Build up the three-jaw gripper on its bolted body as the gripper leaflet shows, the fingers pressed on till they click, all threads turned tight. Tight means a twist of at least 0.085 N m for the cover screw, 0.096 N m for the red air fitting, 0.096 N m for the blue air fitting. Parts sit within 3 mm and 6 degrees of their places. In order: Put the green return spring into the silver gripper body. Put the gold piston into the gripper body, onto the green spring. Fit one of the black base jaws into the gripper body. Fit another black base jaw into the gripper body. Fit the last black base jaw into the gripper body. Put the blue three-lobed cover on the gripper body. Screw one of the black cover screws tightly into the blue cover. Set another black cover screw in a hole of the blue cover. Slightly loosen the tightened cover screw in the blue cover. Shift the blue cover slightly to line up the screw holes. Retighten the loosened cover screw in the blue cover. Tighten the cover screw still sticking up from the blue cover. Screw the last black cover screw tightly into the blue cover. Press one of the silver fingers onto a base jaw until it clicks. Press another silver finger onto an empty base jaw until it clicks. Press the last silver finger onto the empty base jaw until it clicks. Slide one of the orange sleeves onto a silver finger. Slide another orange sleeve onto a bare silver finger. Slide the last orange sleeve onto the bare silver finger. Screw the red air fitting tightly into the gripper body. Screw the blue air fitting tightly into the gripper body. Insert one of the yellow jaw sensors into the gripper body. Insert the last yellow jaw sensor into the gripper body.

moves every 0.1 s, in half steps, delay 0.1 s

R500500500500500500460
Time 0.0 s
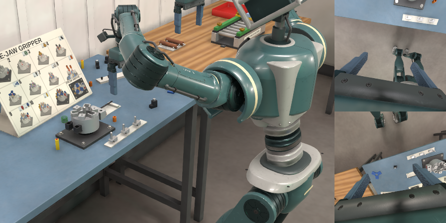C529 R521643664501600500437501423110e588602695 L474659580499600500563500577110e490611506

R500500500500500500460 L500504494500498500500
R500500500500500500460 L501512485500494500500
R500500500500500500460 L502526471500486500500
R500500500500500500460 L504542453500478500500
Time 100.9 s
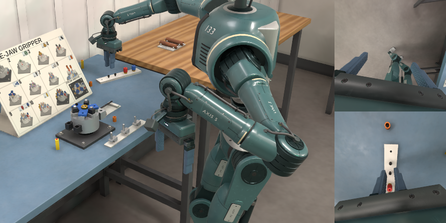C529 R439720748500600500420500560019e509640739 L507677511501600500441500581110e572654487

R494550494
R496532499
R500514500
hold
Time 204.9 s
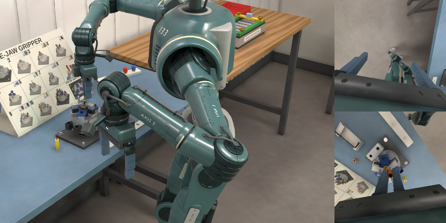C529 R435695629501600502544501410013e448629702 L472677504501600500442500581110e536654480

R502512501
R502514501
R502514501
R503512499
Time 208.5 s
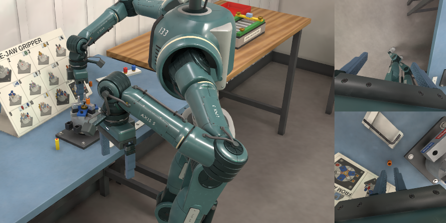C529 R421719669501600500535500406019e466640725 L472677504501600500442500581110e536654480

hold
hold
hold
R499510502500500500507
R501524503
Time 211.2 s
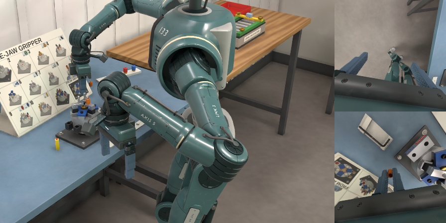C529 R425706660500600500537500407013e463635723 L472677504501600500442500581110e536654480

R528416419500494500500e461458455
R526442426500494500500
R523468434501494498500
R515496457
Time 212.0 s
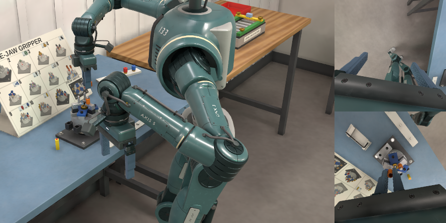C529 R433689637501600501543501410013e452627710 L472677504501600500442500581110e536654480

hold
R500502500
R498506499
R496508499
R494508498500498500500
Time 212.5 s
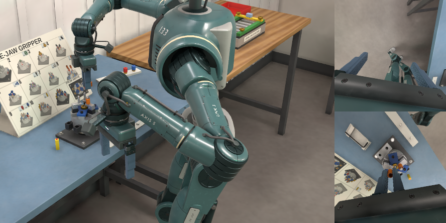C529 R433690637501600501543500410013e452628710 L472677504501600500442500581110e536654480

R494508498
R496510499
R496510501
R496508501
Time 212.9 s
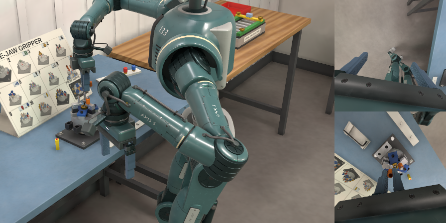C529 R432692636501600501544500410013e451629709 L472677504501600500442500581110e536654480

R494508498
R494508498
R498510499
R502510501
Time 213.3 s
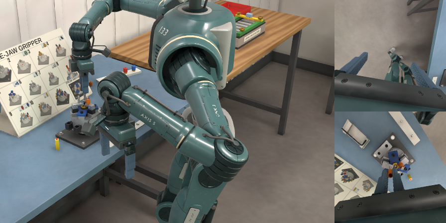C529 R431694636501600501544500410013e451630708 L472677504501600500442500581110e536654480

R504508501
R502504501
R500504500
R500508500
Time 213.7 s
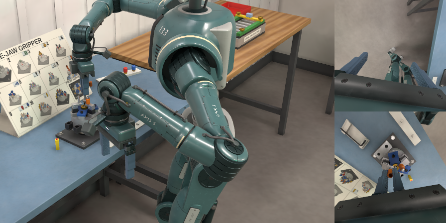C529 R431695636501600501544500410013e451631708 L472677504501600500442500581110e536654480

R500510500
R500512500
R500512500
R500512500
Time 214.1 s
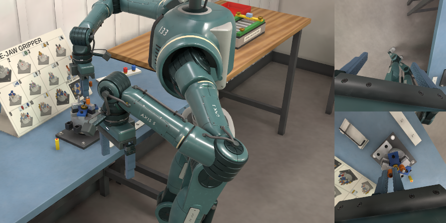C529 R431697636501600501544500410013e451632708 L472677504501600500442500581110e536654480

R500510500
R500512500
R500510500
hold
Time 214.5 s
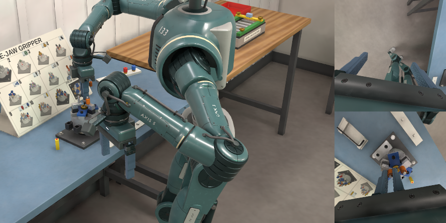C529 R431700636501600501544500410013e451633708 L472677504501600500442500581110e536654480

hold
R502502501500500500506
hold
hold
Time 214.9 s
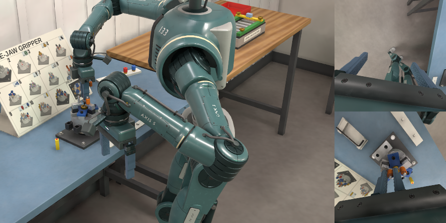C529 R432700636501600501544500410019e451633708 L472677504501600500442500581110e537654480

hold
R498494499
R498484499
R499466504500504500500
R500444513500508500500
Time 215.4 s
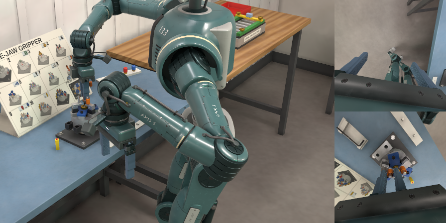C529 R431699636501600501544500410019e451632708 L472677504501600500442500581110e536654480

R497444539500524500500
R491466580500552500500
R487486610498572499500e569490581
R488496625498580499500
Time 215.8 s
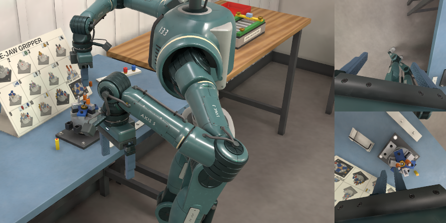C529 R430689645500600500525500403019e457628716 L472677504501600500442500581110e537654480

R488500625500582500500
R488502625502582501500
R488500627501584498500
R488500627501582498500
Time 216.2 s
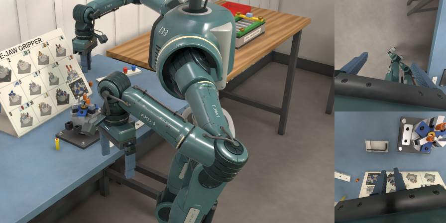C529 R427688676500600499457500410019e479629735 L472677504501600500442500581110e536654480

R486500626502582501500
R486500626502582501500
R488500625500582500500
R488502625500582500500e540500512
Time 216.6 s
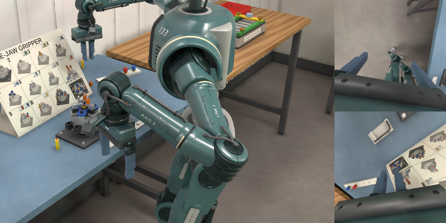C529 R425688700500600499416500446019e489630740 L472677504501600500442500581110e536654480

R488514621502578501500e527498507
R487536612502572501500
R490568583502556501500
R495598545502530501500
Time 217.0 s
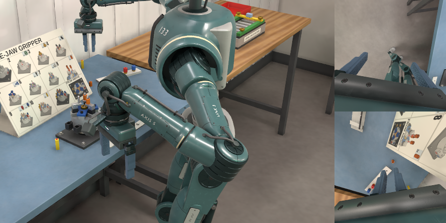C529 R422694729500600499400500508019e496632742 L472677504501600500442500581110e536654480

R497604516502508501500
R499594504
R499570497
R501546498
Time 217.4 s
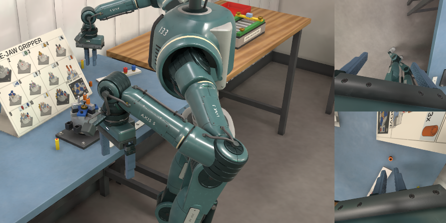C529 R421715733500600500401500516019e492636740 L472677504501600500442500581110e536654480

R501522498
R500508500
hold
hold
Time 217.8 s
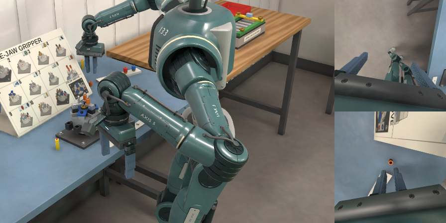C529 R421719733500600500401500516019e492636740 L472677504501600500442500581110e536654480

R498510495500500500507
R496524492
R495548490
R493562489e470514488
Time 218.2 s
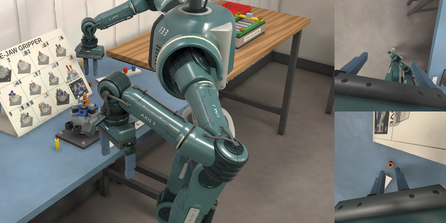C529 R421723732500600500401500516026e490637740 L472677504501600500442500581110e536654480

R496552492
R499532497
R502516501
hold
